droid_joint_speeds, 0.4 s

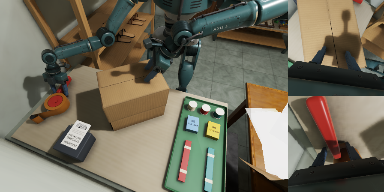R joints 35 26 37 51 12 -80 133, 504 -584 36, 34 1 -94, -4 100 0, 60. L joints 103 15 -109 95 103 -42 -4, 456 -90 246, 10 -50 -86, -98 -19 0, 61. Torso joints 471. Base. Camera 883 -5 682, -57 -14 -81, -22 98 -1

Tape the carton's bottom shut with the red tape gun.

[0.00, 0.00, 0.00, 0.01, 0.00, 0.00, 0.00, 0.94, 0.00, 0.00, 0.00, 0.00, 0.00, 0.00, 0.00, 0.44, 0.000, 0.000, 0.000, 0.000]
